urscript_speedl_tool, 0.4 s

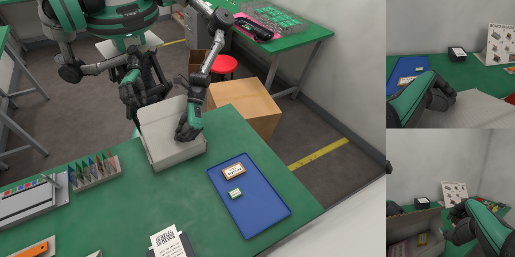R -216 499 542, 33 72 -61, -43 -46 -78, 25, tips 15 27 124, 21 67 125, 4 67 125, -13 68 122, -28 69 109. L -72 563 422, -62 74 -26, -44 -6 90, 0, tips 14 -40 123, 22 -49 125, 4 -51 125, -13 -52 122, -28 -53 110. Base. Camera 692, -2 77 63, 100 3 0

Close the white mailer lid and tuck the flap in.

speedl(in_tool([0.075, -0.021, -0.036, -0.26, -0.06, -0.67]), a=5) # right
rq_move(188) # right
set_thumb([0.000, 0.000, 0.000]) # right
set_index([0.000, 0.000, 0.000]) # right
set_middle([0.000, 0.000, 0.000]) # right
set_ring([0.000, 0.000, 0.000]) # right
set_little([0.000, 0.000, 0.000]) # right
speedl(in_tool([0.000, 0.000, 0.000, 0.00, 0.00, 0.00]), a=5) # left
rq_move(255) # left
set_thumb([0.000, 0.000, 0.000]) # left
set_index([0.000, 0.000, 0.000]) # left
set_middle([0.000, 0.000, 0.000]) # left
set_ring([0.000, 0.000, 0.000]) # left
set_little([0.000, 0.000, 0.000]) # left
set_base([0.000, 0.000, 0.000])
